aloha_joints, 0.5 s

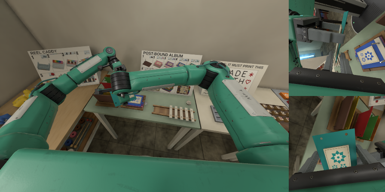R joints 86 3 -89 110 -123 85 -12, 478 159 969, 44 25 -86, 75 43 50, 99. L joints 68 35 -64 79 132 -106 -3, 548 142 995, -69 -53 -49, 43 24 -87, 18. Torso joints 606. Camera 132 6 1392, 64 4 -77, 6 -100 0
[1.195, 0.609, -1.118, 1.377, 2.296, -1.859, -0.057, 0.16, 1.499, 0.061, -1.550, 1.924, -2.152, 1.489, -0.217, 0.90, 0.606]

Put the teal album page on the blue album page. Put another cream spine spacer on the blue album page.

[1.253, 0.674, -1.139, 1.323, 2.271, -1.769, 0.110, 0.16, 1.455, 0.065, -1.520, 1.780, -2.017, 1.543, -0.160, 0.85, 0.606]
